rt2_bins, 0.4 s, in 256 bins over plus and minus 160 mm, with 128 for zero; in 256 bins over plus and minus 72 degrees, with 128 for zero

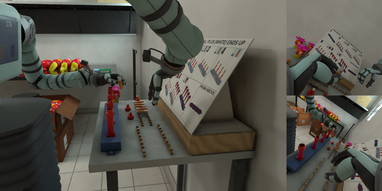R 520 -70 932, -24 1 -97, 4 100 0, 30, tips 13 18 105, 18 60 105, 4 61 105. L 429 148 942, 39 -92 -7, -92 -39 -3, 11, tips 13 -26 104, 18 -49 105, 3 -50 105. Base. Camera 405 -629 1107, 14 95 -28, 99 -15 0

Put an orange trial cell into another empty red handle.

0 128 128 128 128 128 128 159 128 128 128 128 128 128 128 128 128 101 133 131 147 144 119 255 128 128 128 128 128 128 128 129 127 128 128 128
